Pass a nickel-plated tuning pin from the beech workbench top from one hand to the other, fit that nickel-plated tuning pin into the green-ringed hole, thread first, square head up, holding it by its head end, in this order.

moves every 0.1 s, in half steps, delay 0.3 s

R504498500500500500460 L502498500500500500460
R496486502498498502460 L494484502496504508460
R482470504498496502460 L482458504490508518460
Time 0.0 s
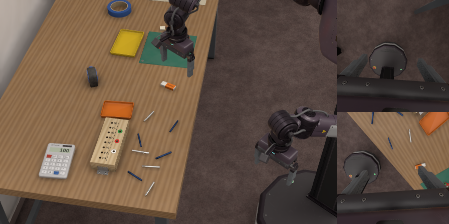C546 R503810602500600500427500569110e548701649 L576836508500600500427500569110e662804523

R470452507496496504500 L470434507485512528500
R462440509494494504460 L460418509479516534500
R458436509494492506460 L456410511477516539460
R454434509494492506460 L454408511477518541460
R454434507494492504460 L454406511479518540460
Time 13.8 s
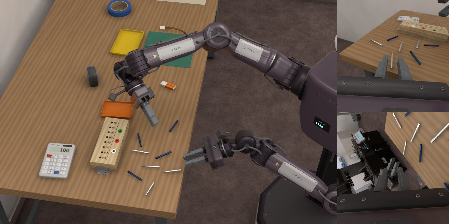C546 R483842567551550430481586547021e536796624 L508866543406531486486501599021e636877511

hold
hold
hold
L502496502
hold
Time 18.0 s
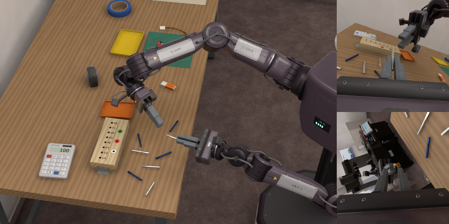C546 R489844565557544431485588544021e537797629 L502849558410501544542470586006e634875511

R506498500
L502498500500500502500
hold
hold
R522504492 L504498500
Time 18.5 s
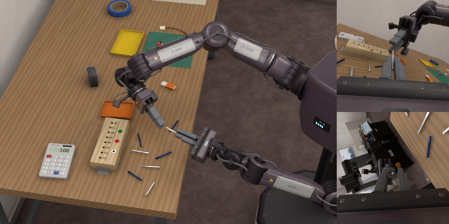C546 R490845565557544431485588544021e537797629 L502847560413496550548467581006e633874511

R540512483
R538510485500502500500
R528506489
R516502494
R508500498
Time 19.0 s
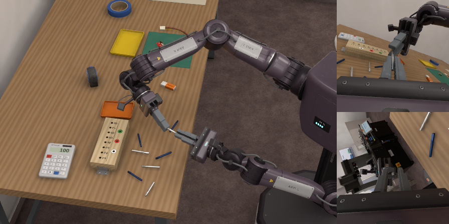C546 R496847562557544430486588544021e538799634 L502847560413496550548467581006e633874511

hold
R504496502498500500479
hold
R504498500
hold
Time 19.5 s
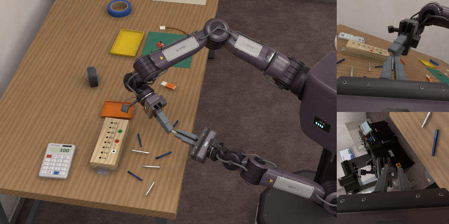C546 R497847562557544430486589544021e538800636 L502847560413496550548467581006e633874511

hold
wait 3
L502498500500500500515
hold
hold
hold
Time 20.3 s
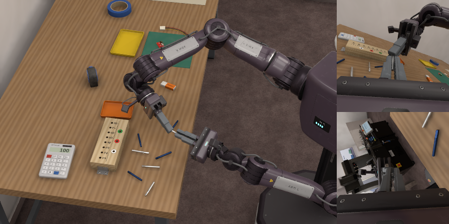C546 R497847561557543430486589544006e538800636 L502847560413496550548467581006e633874511

hold
hold
L516498494
L538500481
R494496504506502506500 L553500469
R476496511514508518500 L557496469
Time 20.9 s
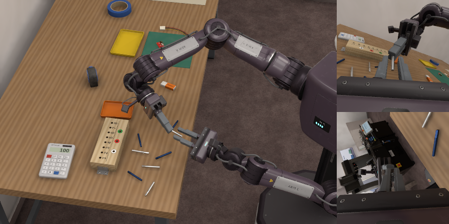C546 R497847561557543430486589544006e538800636 L502847560413496550548467581021e634874511

R456496517521512528500 L544496477
R442498521527514533500 L522498490
R433498525531516537500
R431496528531518541500
R431494528531518541500
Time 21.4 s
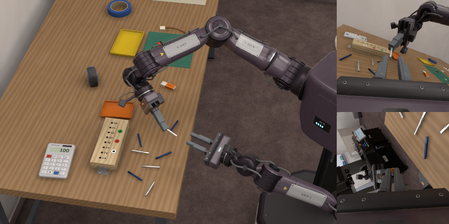C546 R488847565542563434474578558006e540794633 L514847553413496549548467581021e643880506

R433492529531518539500
R433490529531518539500
R431490528531518541500
R435492527529518539500
R445494525527516533500
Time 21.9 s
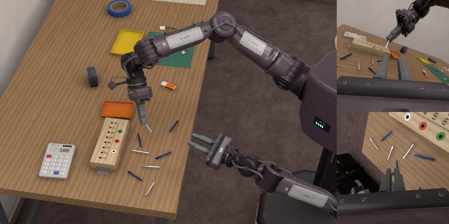C546 R467846573503588453463545581006e543786630 L514847553413496550548467581021e643880506

R454502521523514530500
R462514517523512528500
R472526515519510524500
R488538508512506518500
R498538504508504512500
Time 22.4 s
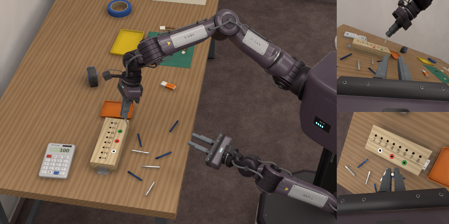C546 R452847579469592477466512593006e544783627 L514847553413496550548467581021e642880506

R502528502506504508500
R502516502
R502508500502500502500
R504502500500500502500
hold
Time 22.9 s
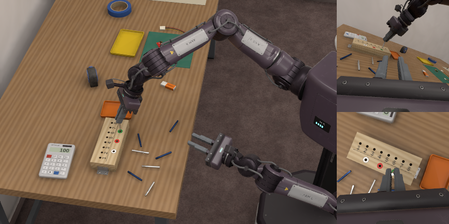C546 R449855580459590486470501595006e543786630 L513847553413496550548467581021e642880506

hold
hold
R502498500
R502500502
R502502502502500500500
R502504502
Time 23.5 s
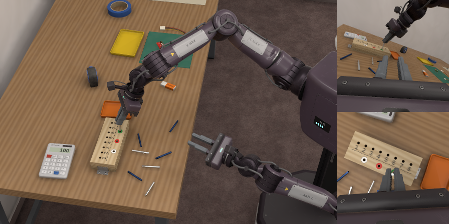C546 R450856580458590486470501595006e543786630 L514847553413496550548467581021e643880506

R502504500
R502504500
R504502502
R504502502
R504502500
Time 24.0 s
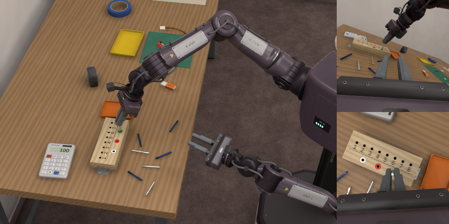C546 R449858580458590487470500595006e542786630 L513847553413496550548467581021e643880506

R504504500
R502504500
R502504502
R504506502
R504510500
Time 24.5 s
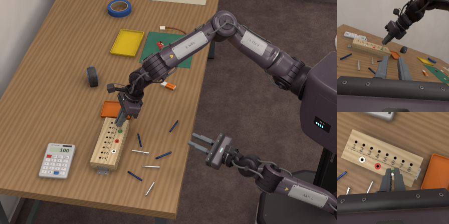C546 R449859580458590487470500595006e542787630 L513847553413496550548467581021e642880506

R502510500
R502506500
R502506500
R502508500
R502508500
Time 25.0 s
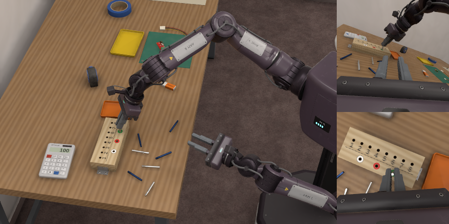C546 R449862580459590487470500595006e542788630 L513847553413496550548467581021e642880506

R502508500
R502508502
R502510502
R502510500
hold
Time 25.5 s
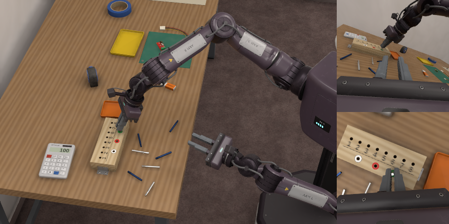C546 R449864580459590487470500595006e541789630 L514847553413496550548467581021e642880506

hold
hold
hold
R502498500
hold
hold
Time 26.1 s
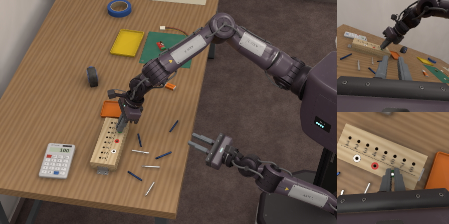C546 R449865580458590487470500595006e541789630 L514847553413496550548467581021e642880506

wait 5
R504498500500500500515
hold
hold
hold
R504494502
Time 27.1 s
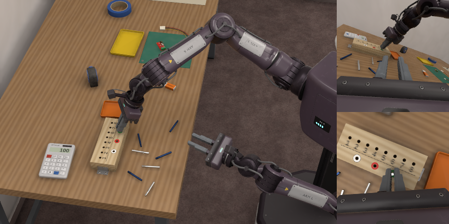C546 R449865580459590487470500595006e541789630 L513847553413496550548467581021e642880506

R504482502
R508468502
R512450504
R516434504
R520424506
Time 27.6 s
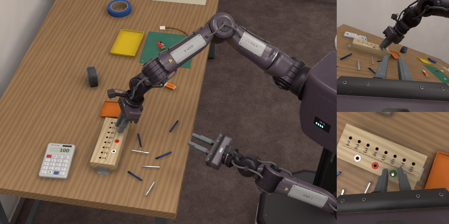C546 R450862580459590487470500595021e542788631 L513847553413496550548467581021e643880506

R522422506
R520434506
R516452504
R508474504
hold
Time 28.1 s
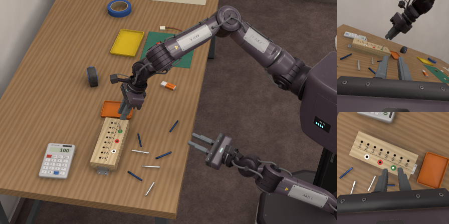C546 R454845582458590487470500595021e547781632 L514847553413496550548467581021e643880506

hold
R504498500
hold
hold
hold
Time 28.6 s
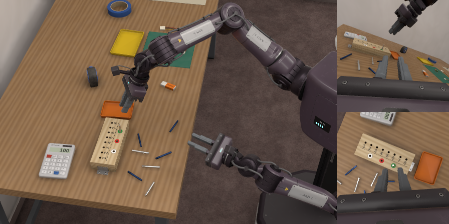C546 R455840582459590487470500595021e548780632 L513847553413496550548467581021e642880506

hold
hold
hold
hold
hold
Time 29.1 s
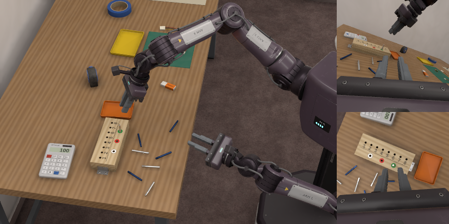C546 R455840582459590487470500595021e548780632 L513847553413496550548467581021e642880506

hold
hold
hold
hold
hold
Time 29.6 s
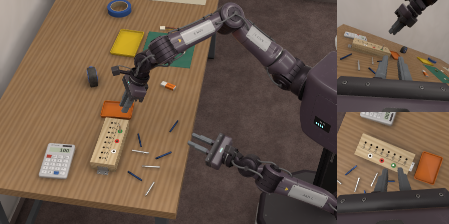C546 R455840582459590487470500595021e548780632 L513847553413496550548467581021e642880506

done
